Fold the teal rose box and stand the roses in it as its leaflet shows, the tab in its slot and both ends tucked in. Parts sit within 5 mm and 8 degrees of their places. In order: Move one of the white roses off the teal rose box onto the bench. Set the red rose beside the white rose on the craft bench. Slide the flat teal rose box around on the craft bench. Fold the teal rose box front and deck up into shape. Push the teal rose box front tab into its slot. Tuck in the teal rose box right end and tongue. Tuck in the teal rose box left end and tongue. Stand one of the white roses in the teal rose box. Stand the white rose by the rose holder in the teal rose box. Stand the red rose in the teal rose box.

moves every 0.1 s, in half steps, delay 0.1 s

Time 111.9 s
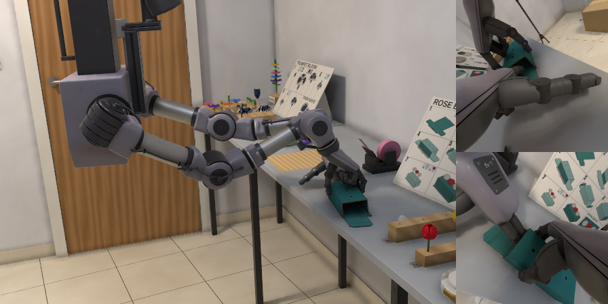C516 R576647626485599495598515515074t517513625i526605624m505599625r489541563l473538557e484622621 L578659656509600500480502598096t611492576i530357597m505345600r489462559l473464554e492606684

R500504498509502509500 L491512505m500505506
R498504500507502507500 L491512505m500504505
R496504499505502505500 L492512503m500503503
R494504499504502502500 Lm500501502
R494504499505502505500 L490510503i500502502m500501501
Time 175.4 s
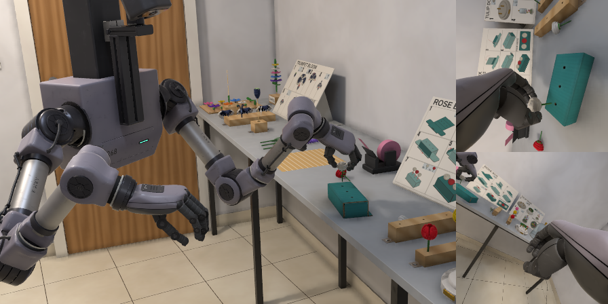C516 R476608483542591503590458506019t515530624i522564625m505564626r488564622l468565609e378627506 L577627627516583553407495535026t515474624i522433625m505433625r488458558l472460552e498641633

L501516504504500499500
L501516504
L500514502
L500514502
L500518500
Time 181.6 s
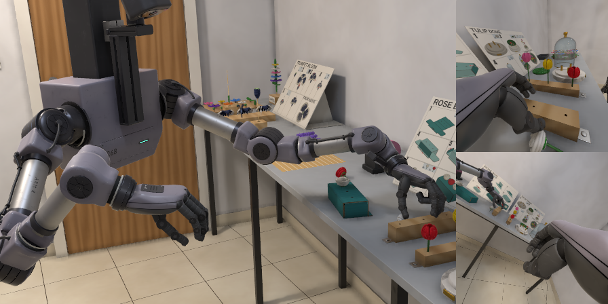C516 R476608483542591503590457506019t515530624i522564625m505564626r488564622l468565609e378627506 L613642570489581443420527553056t516488624i524417626m505417625r489460566l473462559e523614638

L481500526
L479502523498502504500
L477504519498504504500
L480504516
L484504512500502502500
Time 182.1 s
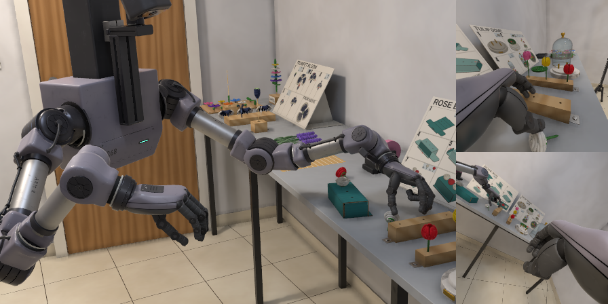C516 R476608483542591503590458506019t515530624i522564625m505564626r488564622l468565609e378627506 L607642575486581443420525555057t515489624i524417626m505417625r489460566l473462559e520623644

L485504508
L489500507
L494496503
L498496502
L500498500
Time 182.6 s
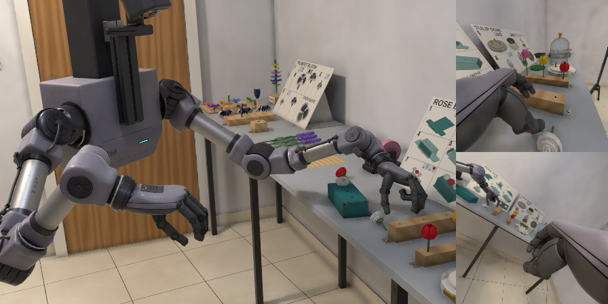C516 R476608483542591503590457506019t515530624i522564625m505564626r488564622l468565609e378627506 L605642577485580443420524555057t515489624i524417626m505417625r489460566l473462559e518626646

hold
hold
hold
hold
hold
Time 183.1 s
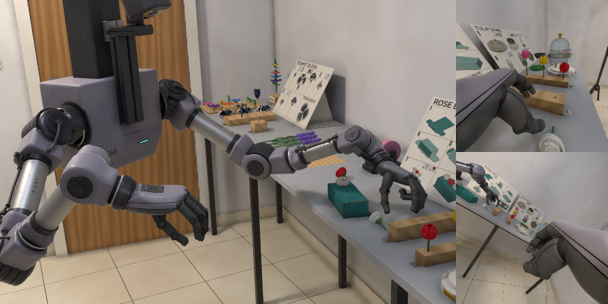C516 R476608483542591503590457506019t515530624i522564625m505564626r488564622l468565609e378627506 L605642577485580443420524555057t515489624i524417626m505417625r489460566l473462559e519626646

hold
hold
hold
hold
L498492502502492502500
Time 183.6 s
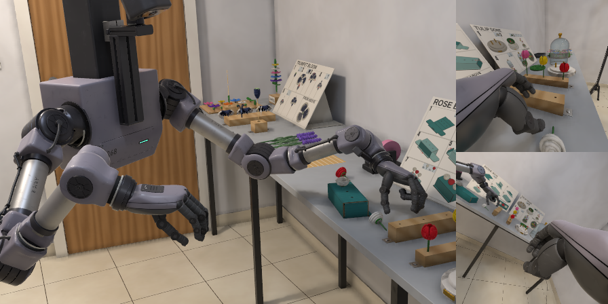C516 R476608483542591503590457506019t515530624i522564625m505564626r488564622l468565609e378627506 L605642577485580443420524555057t515489624i524417626m505417625r489460566l473462559e519626646

L496486503505484505500
L494484503507482507500
L494486503507480507500
L487494506509474509500
L476504511511470509500
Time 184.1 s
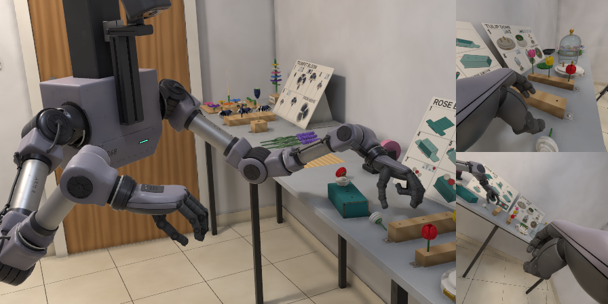C516 R476608483542591503590457506019t515530624i522564625m505564626r488564622l468565609e378627506 L602639579491583446409515539057t515489624i524417626m505417625r489460566l473462559e515630644

L470508512511468509500
L470510512511466509500
L472508513511466511500
L472506515511468511500
L470508514511468509500
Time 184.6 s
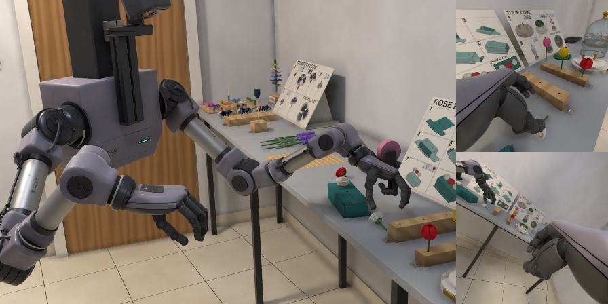C516 R476608483542591503590457506019t515530624i522564625m505564626r488564622l468565609e378627506 L595641583499588452401504510057t515489624i524417626m505417625r489460566l473462559e506637639

L472510513511470509500
L483522506507482507500
L496532501504492502500
L502536500
L504532501
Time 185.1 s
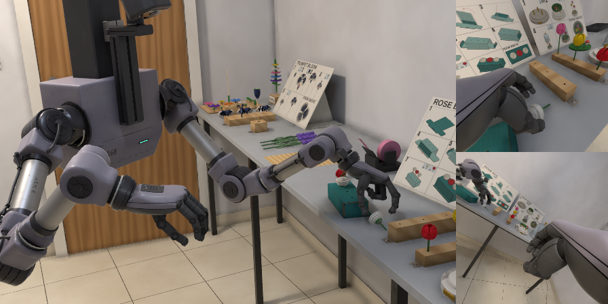C516 R476608483542591503590457506019t515530624i522564625m505564626r488564622l468565609e378627506 L592647584501590456400500498057t515489624i524417626m505417625r489460566l473462559e500641636

L508522501
L512510502
L514502502500498500500
L512500502
L506500501500498500500
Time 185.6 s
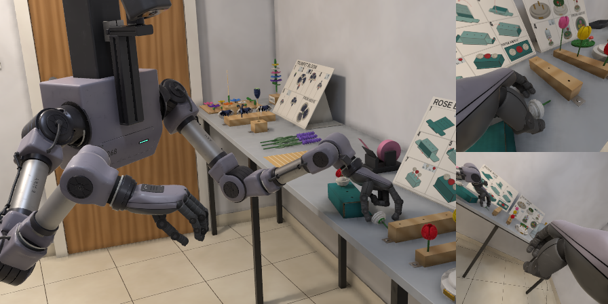C516 R476608483542591503590457506019t515530624i522564625m505564626r488564622l468565609e378627506 L595650585501590456400500497057t515489624i524417626m505417625r489460566l473462559e502640637

hold
hold
hold
hold
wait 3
L502500500500488500500t500496500i500503500m500503500
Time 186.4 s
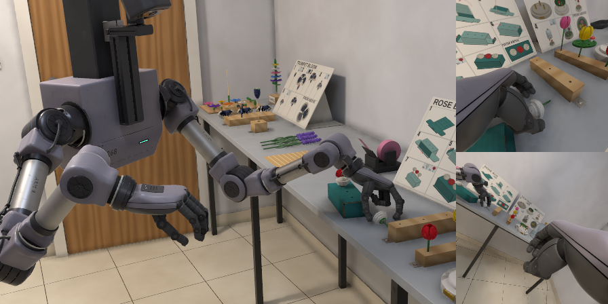C516 R476608483542591503590457506019t515530624i522564625m505564626r488564622l468565609e378627506 L595650585501590456400500497057t515489624i524417626m505417625r489460566l473462559e502640637

L504500501500476500500i500501500m500501500
L504500499500472500500t501485499i500506499m500506499r500500498l500500499
L506500499500474500500t500499500i500502500m500502500r500500501l500501500
L504500501500484500500t500493500i500505500m500504500r500501500l500500499
Lt500505500i500500501m500500501r500500501l500500501
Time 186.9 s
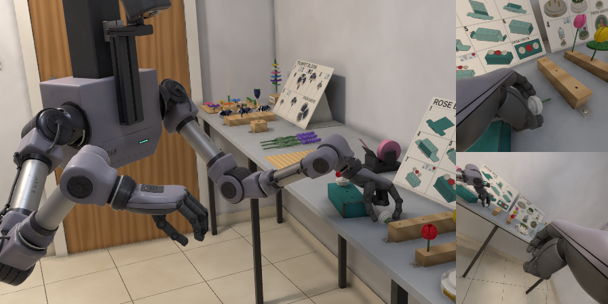C516 R476608483542591503590458506019t515530624i522564625m505564626r488564622l468565609e378627506 L597650585510590457403500477045t515481624i523422625m505421625r489460566l473463559e499639632

Lt500503500i500499500
Li500499500
Lt500498500i500504499m500502500
Lt500495500i499506500m500505500
Lm500505500
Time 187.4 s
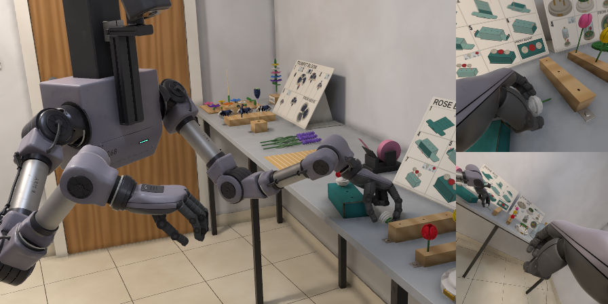C516 R476608483542591503590457506019t515530624i522564625m505564626r488564622l468565609e378627506 L597650585510590457403500477042t515482624i523425625m505424625r489460566l473462560e499639632

Lt500496500i500505500m500505500
Lt500496500i499506500m500505500
Li499506500m500505500
Lt500501500i500500499m500505500
Lt500496499i500502499m500501499l500500499
